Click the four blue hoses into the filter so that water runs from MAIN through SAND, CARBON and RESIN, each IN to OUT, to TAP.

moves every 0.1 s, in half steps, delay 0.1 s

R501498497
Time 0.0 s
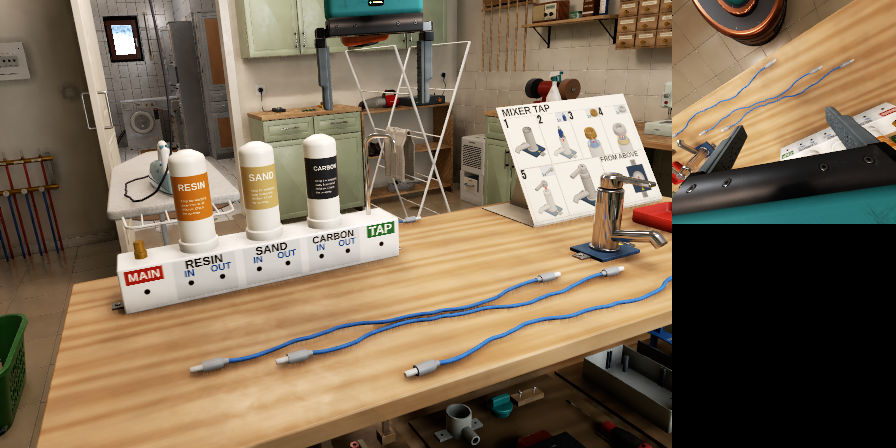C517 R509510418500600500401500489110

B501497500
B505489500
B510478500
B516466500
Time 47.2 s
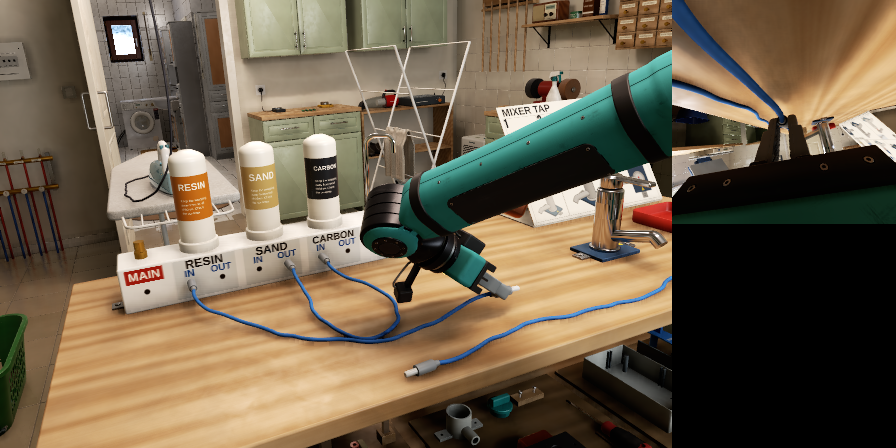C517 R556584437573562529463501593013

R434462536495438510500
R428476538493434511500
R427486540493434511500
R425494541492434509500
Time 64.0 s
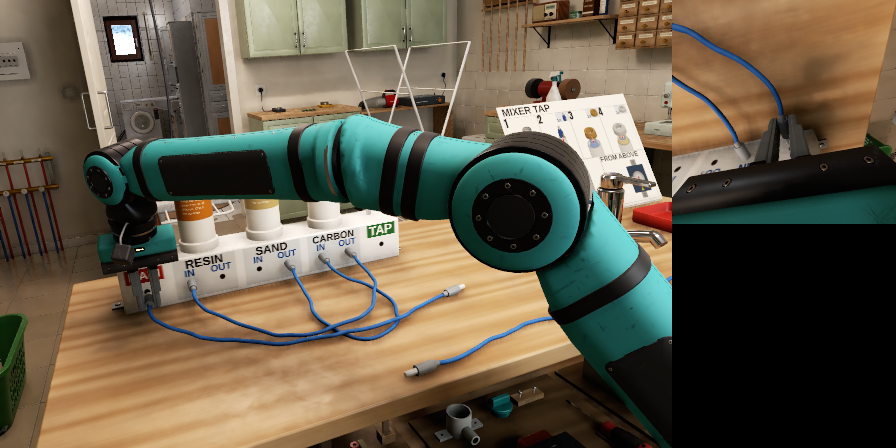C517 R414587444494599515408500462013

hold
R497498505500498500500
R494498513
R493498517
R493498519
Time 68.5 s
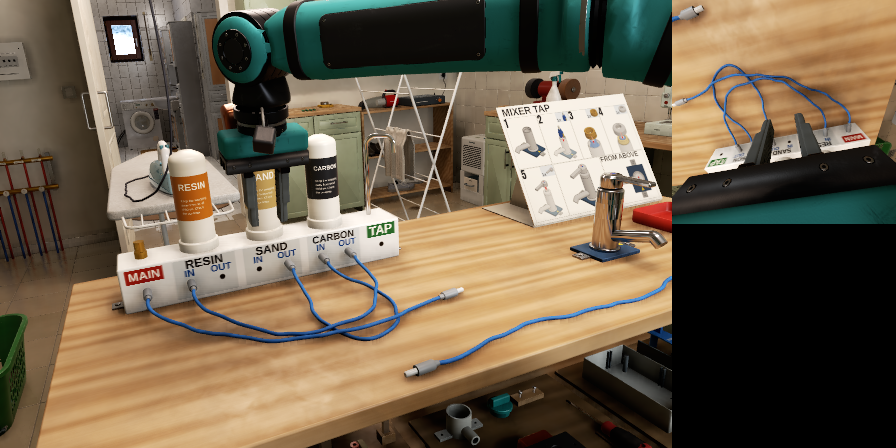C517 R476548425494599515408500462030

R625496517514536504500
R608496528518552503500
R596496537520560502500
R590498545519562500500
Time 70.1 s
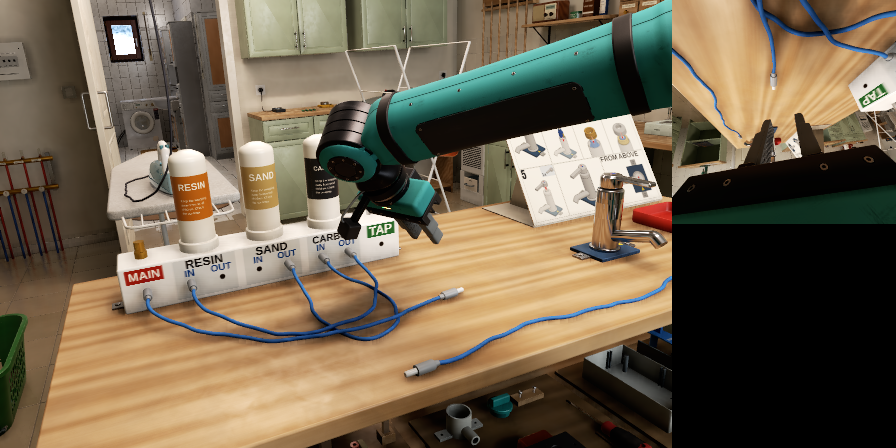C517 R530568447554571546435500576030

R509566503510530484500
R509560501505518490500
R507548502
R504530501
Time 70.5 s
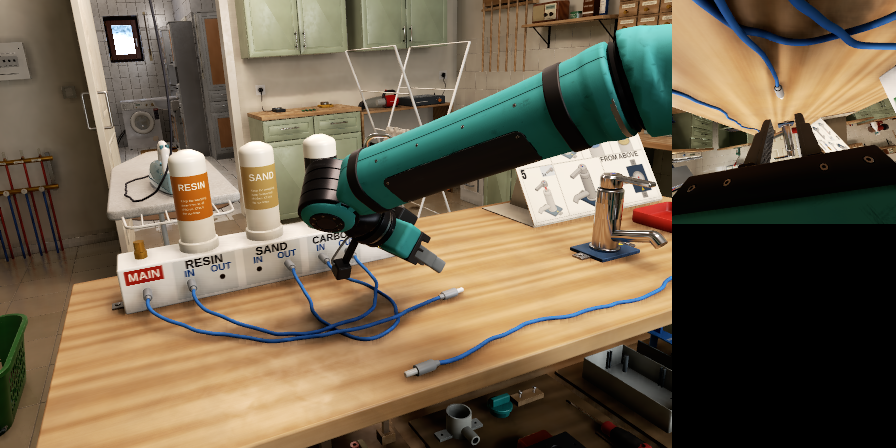C517 R532579448567563540448500586030

hold
R501504497
hold
R501498497
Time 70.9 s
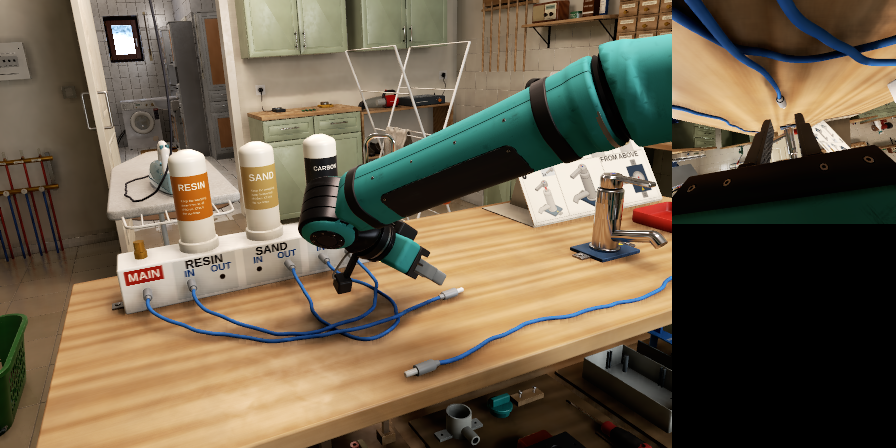C517 R532583448568562540449500586030

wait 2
R514504504
R525512511
R537524516
R537532518
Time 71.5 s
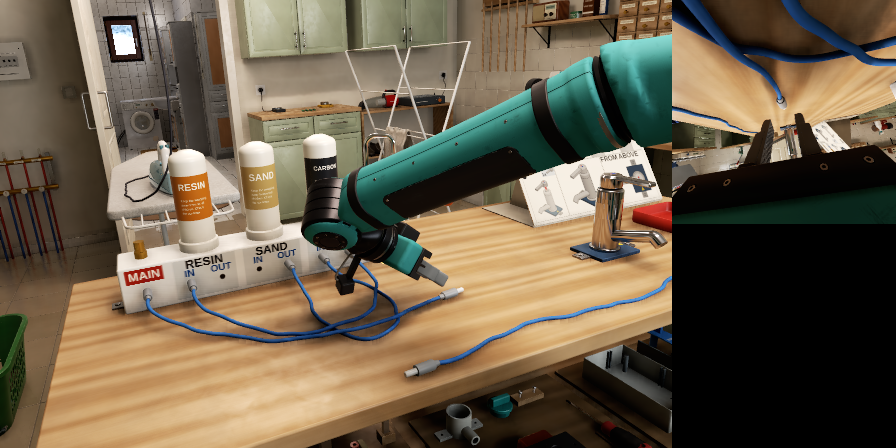C517 R534584449568562540449500586030

R529536512
R517534507
R507526502
R502516499
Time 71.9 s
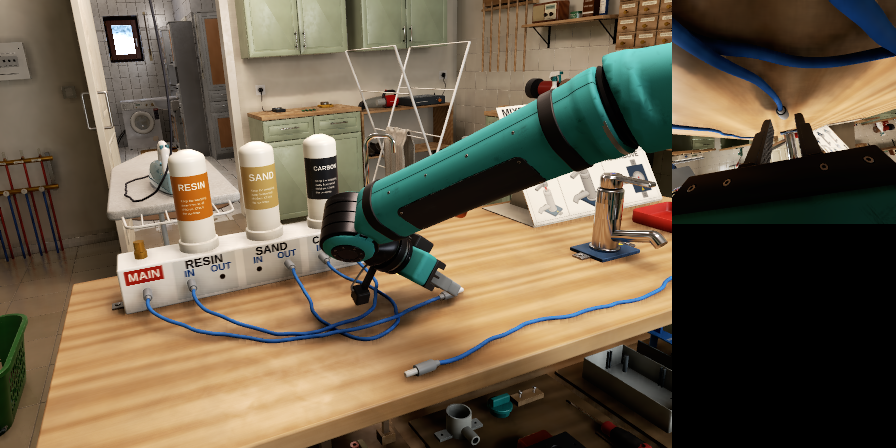C517 R539591451568562540449500586030

hold
hold
hold
R503498497500500500470
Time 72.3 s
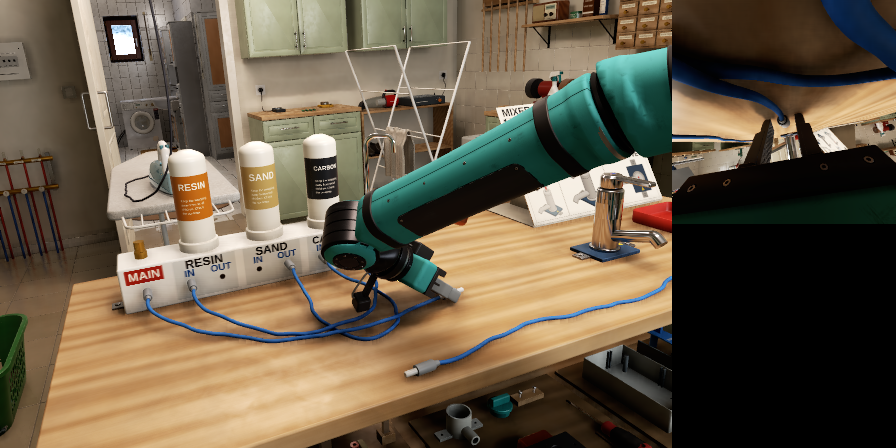C517 R539593452568562540449500586030

hold
hold
R502498499
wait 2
R502482499
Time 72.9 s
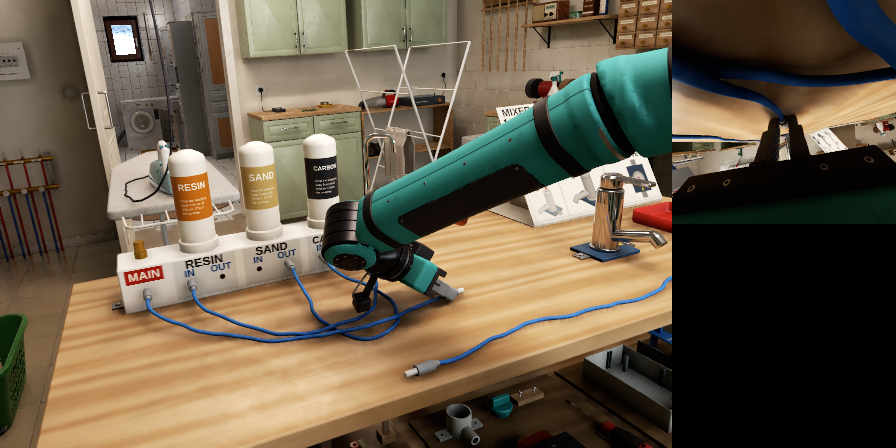C517 R539593451568562540449500586014

R497464499501498502500
R480432496501490502500
R456412495501478502500
R426416492497460505500
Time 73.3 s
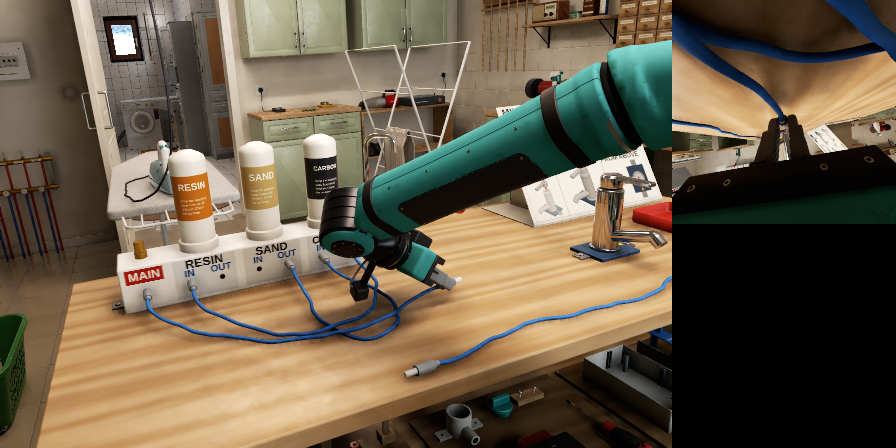C517 R537586451566562542446500584014

R405438491494446508500
R389464489492438509500
R383480489490434509500
R383490489490434509500
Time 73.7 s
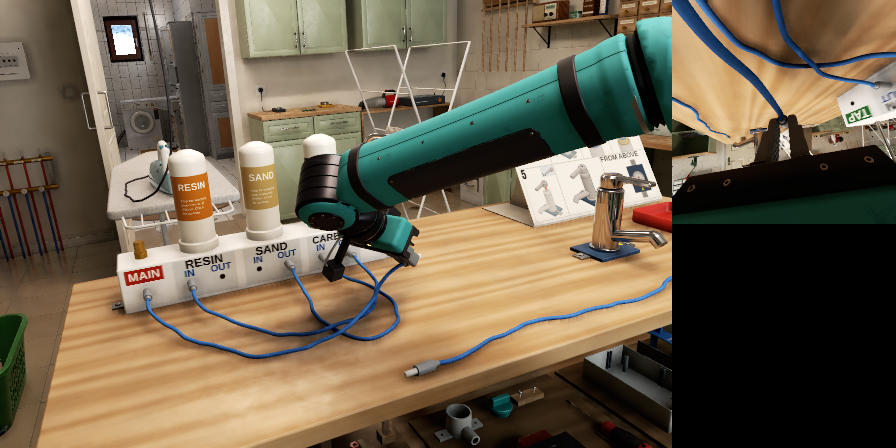C517 R520575450548566558423501563014

R381496488492432507500
R381500488497432505500
R377504489503432501500
R379506490507432502500
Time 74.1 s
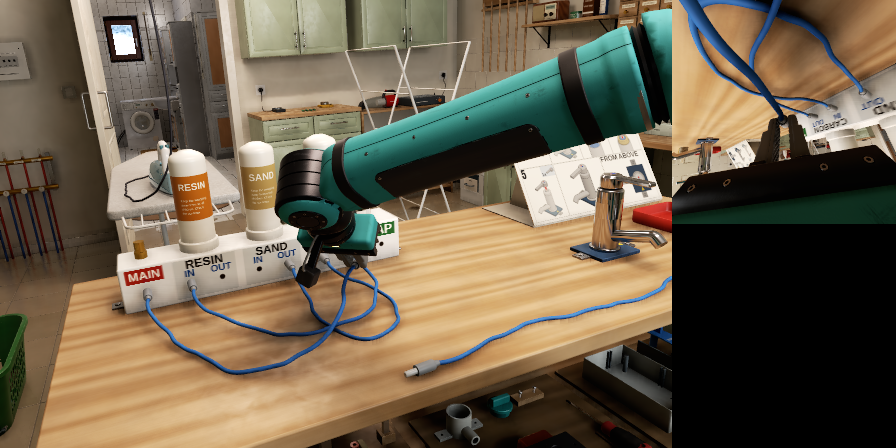C517 R498575448520570568404501527014

R380510492511432503500
R382514498514434504500
R387520507514436504500
R400536530509444503500
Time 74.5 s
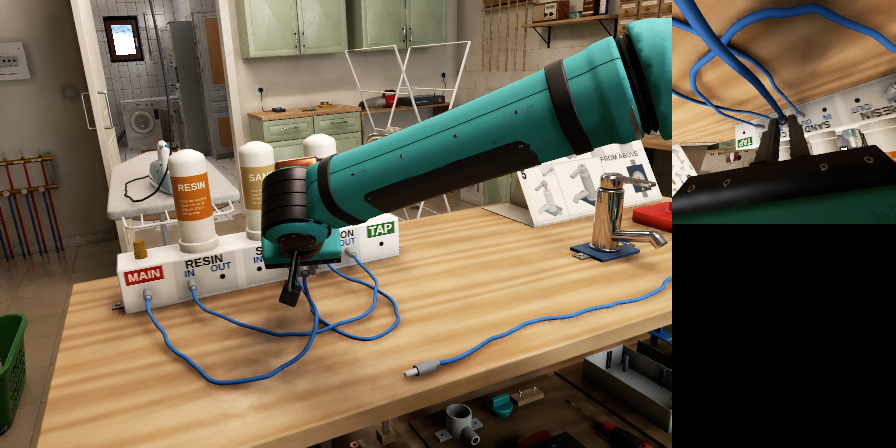C517 R476577447490565575401501487014

R423546554505454503500
R447542570503470503500
R464528572
R477512558
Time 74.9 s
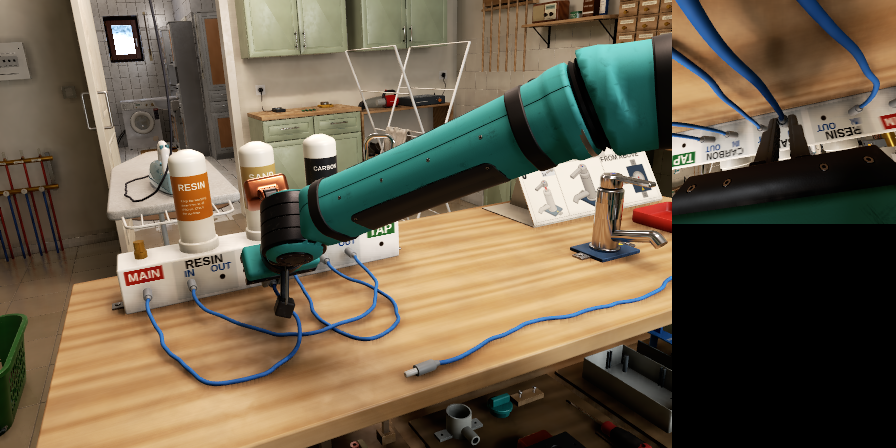C517 R462585458470562572408500462014

R484504543
R493500523
hold
R501496504
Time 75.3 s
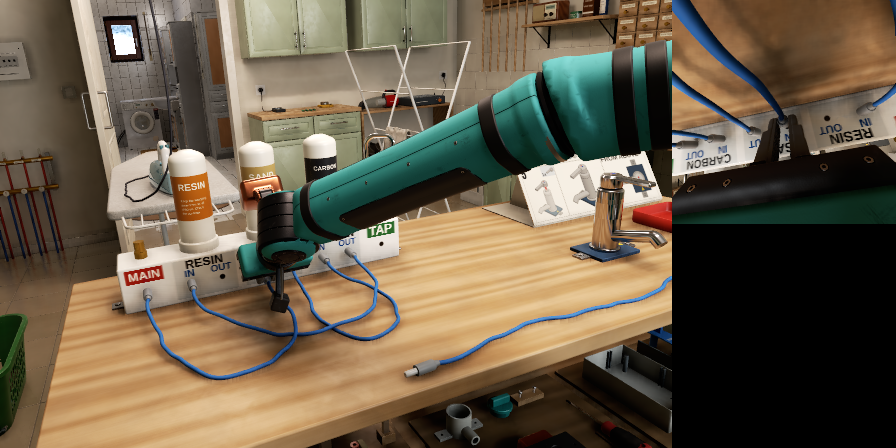C517 R459586464470562572408500461014

hold
hold
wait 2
R499496504
R497494509503502501500
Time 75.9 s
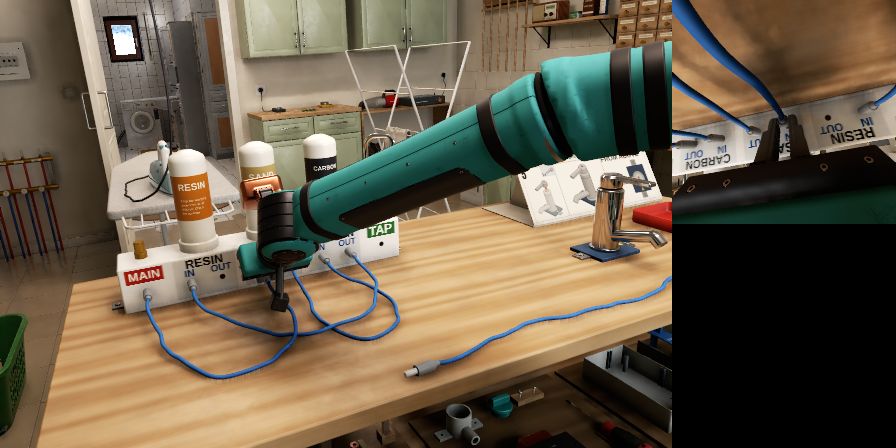C517 R459586464470562572408500461014

R494496514
R495496516
R493498519
R494496521
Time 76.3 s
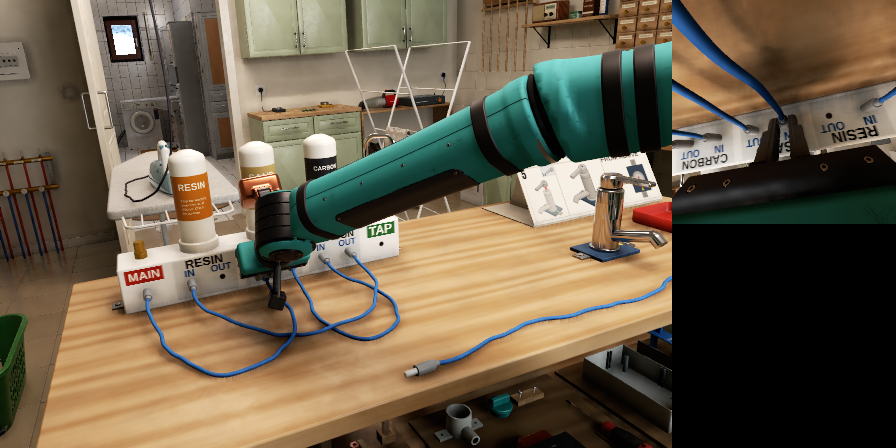C517 R458586467470561573407500462014

R492496520
R493496519
R493498519
R495498516
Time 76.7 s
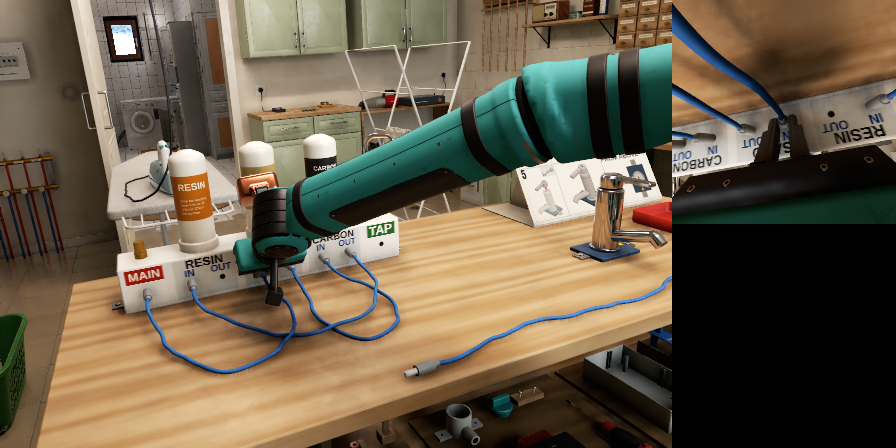C517 R457586470471562573407500462014

R495498516
R495498516
R498498507
R501498502
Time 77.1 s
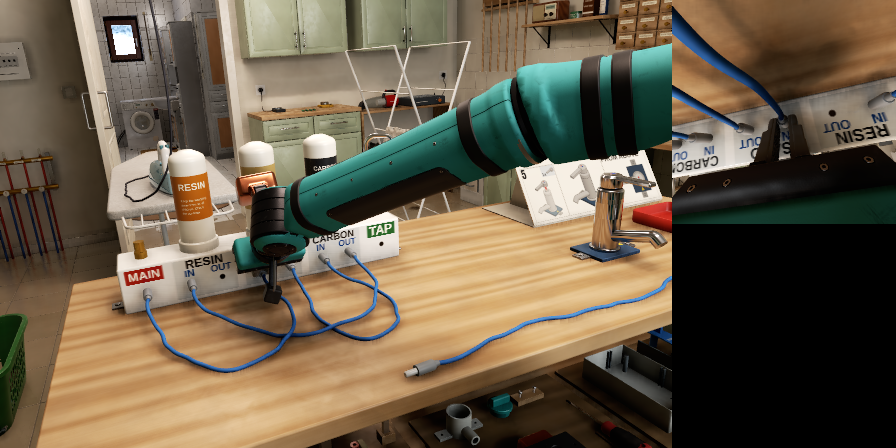C517 R456586471470562573407500462014

R502498499
R503496497
R503496497
hold
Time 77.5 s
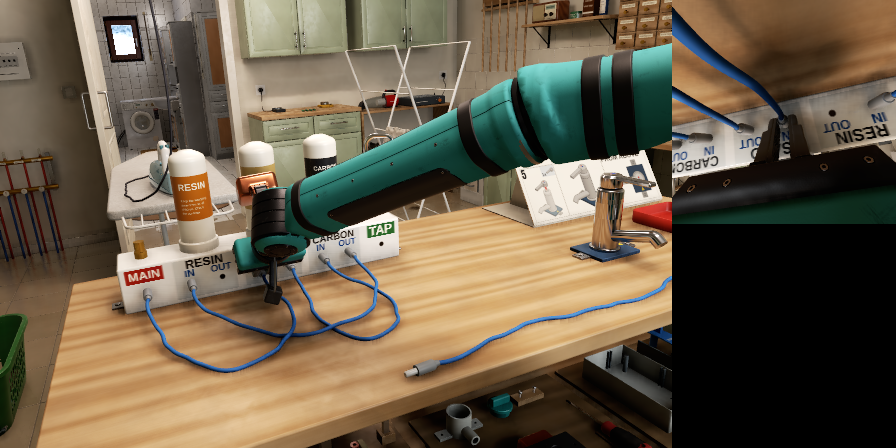C517 R456586471470561573407500462014

R503496497
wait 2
R503496497500500500517
hold
R503496497
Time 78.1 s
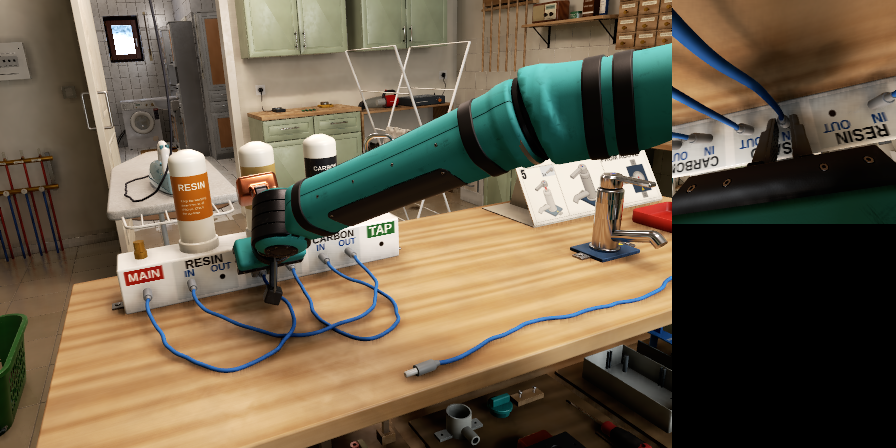C517 R456586471470561573407500462031

hold
R503488497
R504474494
R506444487
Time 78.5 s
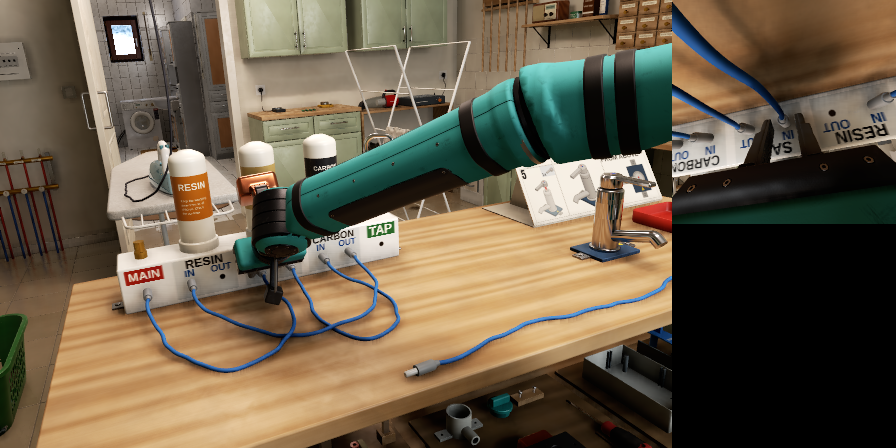C517 R457585471470561573408500462031

R510410480
R521382468
R535368457
R555372442
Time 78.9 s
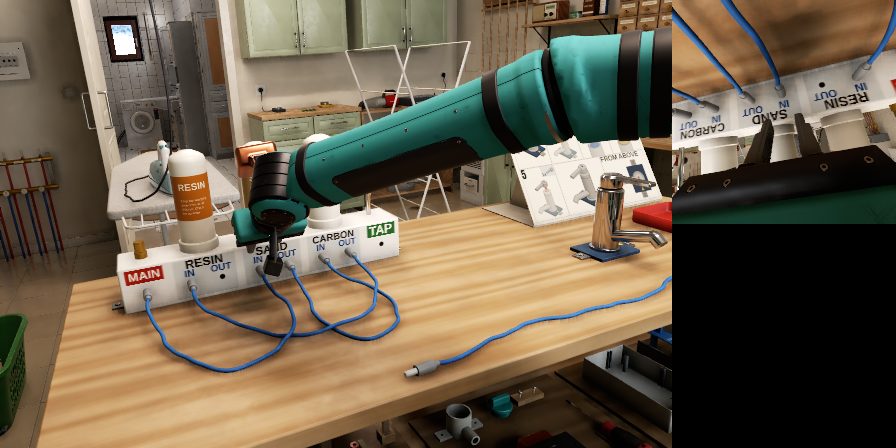C517 R460567466470561573407500462031

R574386428
R593412416500498500500
R605434410500494500500
R607458409495482497500
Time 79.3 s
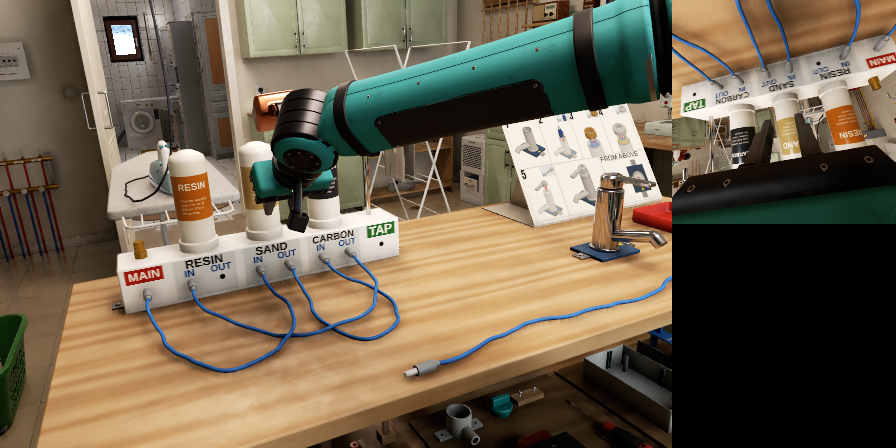C517 R472551454469561573408500461031

R599478416489464493500
R588492428481452487500
R577498438474448483500
R568500443470450478500
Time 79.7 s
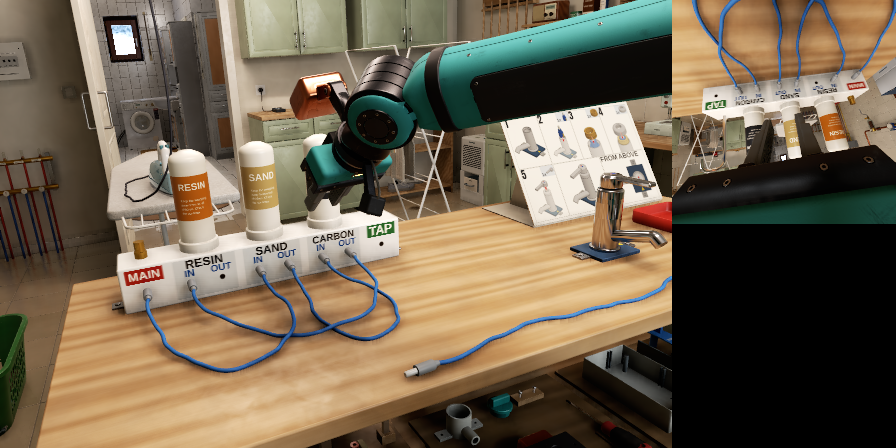C517 R491547439457570557421501439031

R564500444468448472500
R566500443471446469500
R569500440476444470500
R573502434481442474500
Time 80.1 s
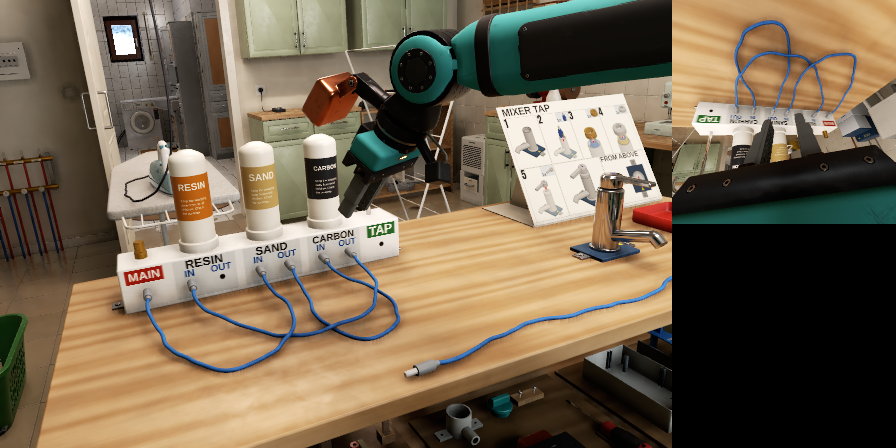C517 R501548430456583533441501419031

R579506431491438484500
R581514430497436497500
R577522433502438512500
R570530438502442527500
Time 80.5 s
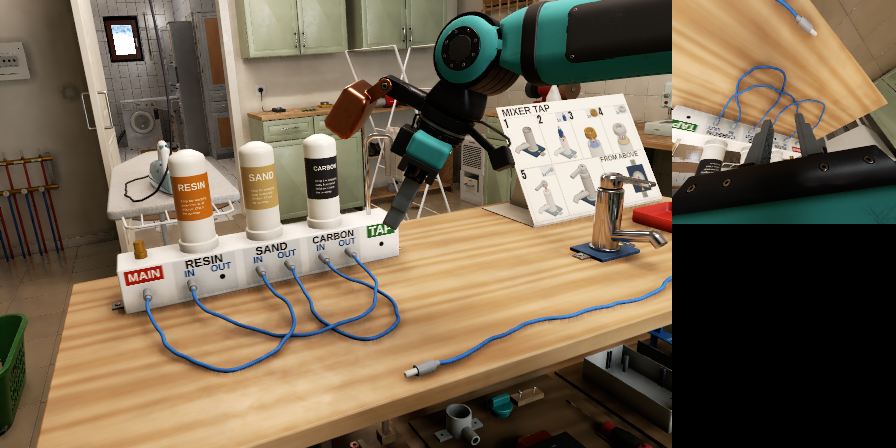C517 R515549418454588512475501403031

R561542443501444535500
R551552450498446539500
R541562457496448539500
R529570466493448538500
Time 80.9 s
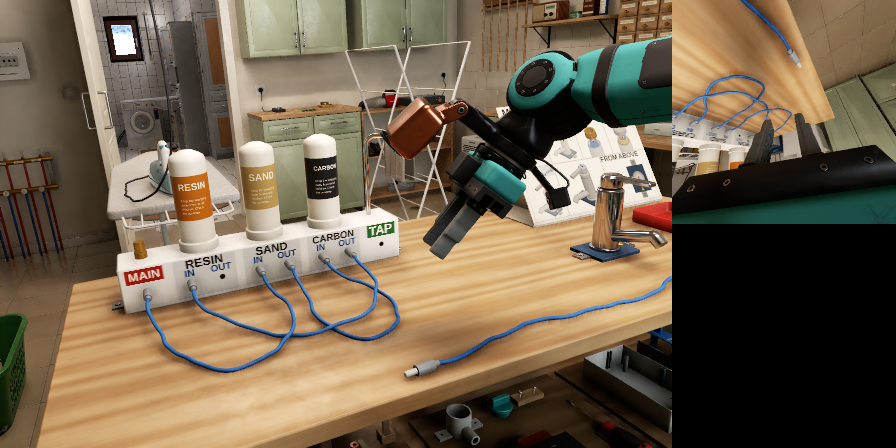C517 R526557408436576493510500400031

R519580473493450530500
R510586480492454521500
R502586487495464510500
R499576490497476503500
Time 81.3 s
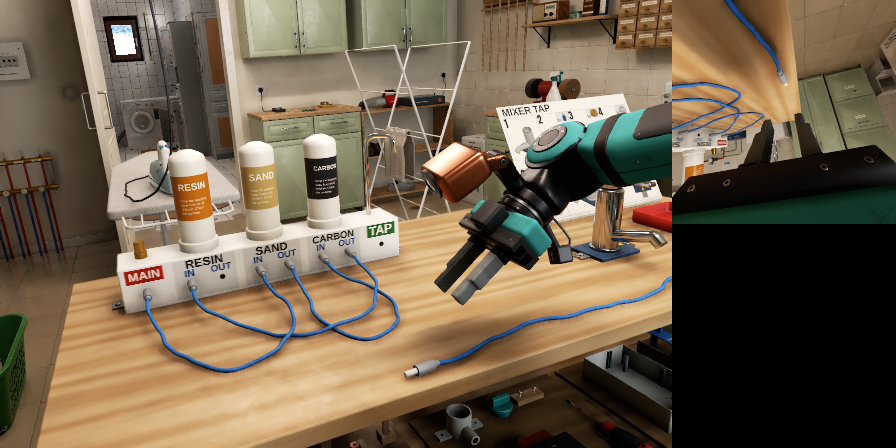C517 R529573403428562468541500409031

R496558493
R498540494
R499522498
hold
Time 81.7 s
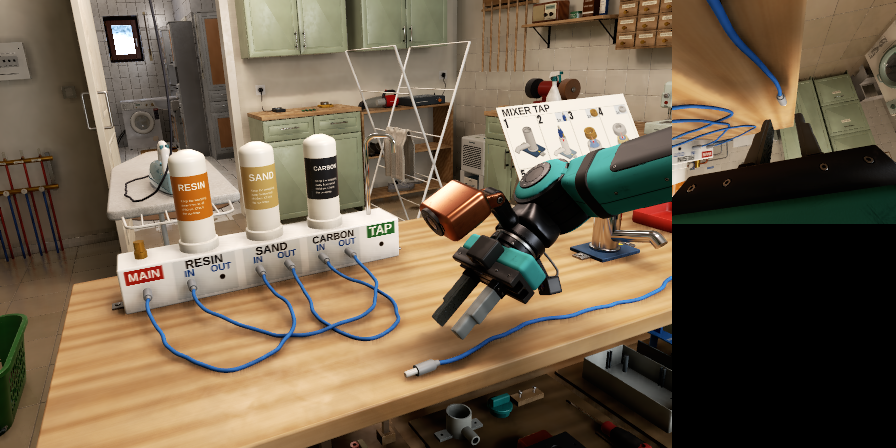C517 R528582403430562464545500411031

hold
R501498497
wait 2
R489504493
R477512486
